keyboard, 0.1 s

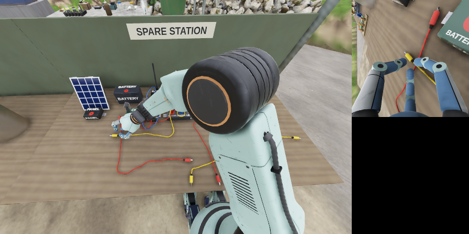R -288 535 296, -73 69 -2, 69 73 3, 20, tips 0 -18 146, 16 9 146, -16 9 147. Base. Head -3 54. Camera 582, 0 81 58, 100 0 0

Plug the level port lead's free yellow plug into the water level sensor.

> a7 f6 s2
